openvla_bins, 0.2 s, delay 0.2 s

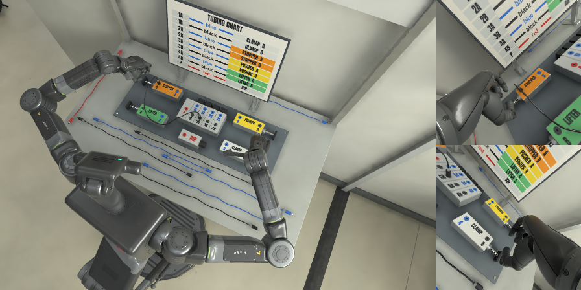R 147 25 1188, 6 36 93, 23 -92 33, 16, tips 17 25 107, 17 68 108, 6 43 74, -10 40 66, -21 39 59. L -334 -307 1317, 9 39 92, -65 72 -25, 12, tips 17 -28 106, 18 -66 108, 6 -44 74, -10 -40 66, -21 -40 59. Base. Camera 2094, 0 -36 -93

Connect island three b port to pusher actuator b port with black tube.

128 128 128 128 128 128 41 128 128 128 128 128 128 128 128 128 128 128 128 128 128 128 127 131 126 134 118 125 33 128 128 128 128 128 128 128 128 128 128 128 128 128 128 128 128 128 128
